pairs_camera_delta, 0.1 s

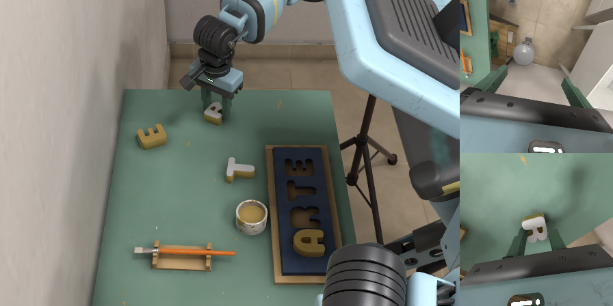R -31 -102 1445, -1 67 74, -85 -39 35, 40. L 111 266 691, -2 68 73, 2 73 -68, 110. Base. Camera 1016, 2 -68 -73

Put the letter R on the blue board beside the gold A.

R: position x=+1 y=-4 z=-5 rotation rx=+0.0 ry=+0.1 rz=+0.1 grip=-2 | L: position x=+0 y=+0 z=+0 | base forward=+0 left=+0 turn_left=+0.0
